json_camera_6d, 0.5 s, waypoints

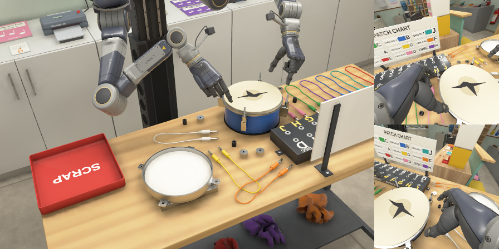R 121 -110 1312, 46 58 67, 41 53 -75, 59, tips 15 -4 125, 15 97 125, 6 44 74, -10 40 66, -22 39 60. L 332 -178 1381, -36 84 39, -42 -53 74, 59, tips 15 4 124, 15 -97 125, 6 -43 74, -10 -40 66, -22 -39 59. Base. Camera 866, -6 -80 -60
{"right": {"position": [0.121, -0.110, 1.312], "rotation": [0.787, -0.617, -0.006, 0.407, 0.527, -0.746], "gripper": 0.059, "thumb": [0.015, -0.004, 0.125], "index": [0.015, 0.097, 0.125], "middle": [0.006, 0.044, 0.074], "ring": [-0.010, 0.040, 0.066], "little": [-0.022, 0.039, 0.060]}, "left": {"position": [0.332, -0.178, 1.381], "rotation": [-0.831, -0.102, -0.547, -0.421, -0.527, 0.738], "gripper": 0.059, "thumb": [0.015, 0.004, 0.124], "index": [0.015, -0.097, 0.125], "middle": [0.006, -0.043, 0.074], "ring": [-0.010, -0.040, 0.066], "little": [-0.022, -0.039, 0.059]}, "base": [0.000, 0.000, 0.000]}

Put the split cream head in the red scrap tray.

{"right": {"position": [0.128, -0.115, 1.318], "rotation": [0.787, -0.617, -0.007, 0.408, 0.528, -0.744], "gripper": 0.059, "thumb": [0.015, -0.003, 0.125], "index": [0.015, 0.097, 0.125], "middle": [0.006, 0.044, 0.074], "ring": [-0.010, 0.040, 0.065], "little": [-0.021, 0.039, 0.059]}, "left": {"position": [0.338, -0.182, 1.387], "rotation": [-0.836, -0.103, -0.540, -0.412, -0.533, 0.739], "gripper": 0.059, "thumb": [0.015, 0.004, 0.124], "index": [0.015, -0.097, 0.125], "middle": [0.006, -0.043, 0.074], "ring": [-0.010, -0.040, 0.066], "little": [-0.021, -0.039, 0.059]}, "base": [0.000, 0.000, 0.000]}
